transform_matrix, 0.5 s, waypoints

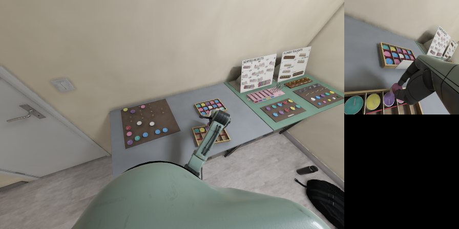R 451 -459 930, 2 -1 -100, 72 -69 2, 5, tips 19 38 149, 22 71 151, 8 54 76, -14 52 67. Base. Head -20 52. Camera 101 -26 1635, 58 -21 -79, -34 -94 0
matrix: 0.691 0.722 0.015 0.451 0.723 -0.691 -0.012 -0.459 0.002 0.019 -1.000 0.930; gripper: 0.005; thumb: 0.019 0.038 0.149; index: 0.022 0.071 0.151; middle: 0.008 0.054 0.076; ring: -0.014 0.052 0.067
base: 0.000 0.000 0.000
head: -0.350 0.906

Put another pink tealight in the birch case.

matrix: 0.726 0.688 0.008 0.384 0.688 -0.726 -0.011 -0.523 -0.002 0.014 -1.000 0.926; gripper: 0.000; thumb: 0.021 0.050 0.146; index: 0.023 0.059 0.147; middle: 0.008 0.053 0.077
head: -0.348 0.907
